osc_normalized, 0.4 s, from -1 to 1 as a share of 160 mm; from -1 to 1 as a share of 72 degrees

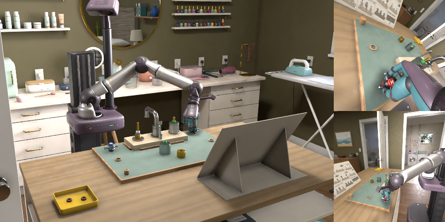R 460 443 33, 0 0 -100, 73 -68 0, 19, tips 15 24 124, 24 59 126, 6 58 126, -10 40 66, -21 39 60. Base. Camera 2002 -533 674, -85 45 -28, 47 89 1

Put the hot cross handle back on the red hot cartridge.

[0.005, -0.008, 0.128, 0.000, 0.000, 0.000, 0.96, 0.003, 0.091, -0.020, -0.006, -0.057, -0.016, 0.001, -0.024, -0.014, 0.000, 0.000, -0.016, -0.001, 0.000, -0.015, 0.000, 0.000, 0.000]
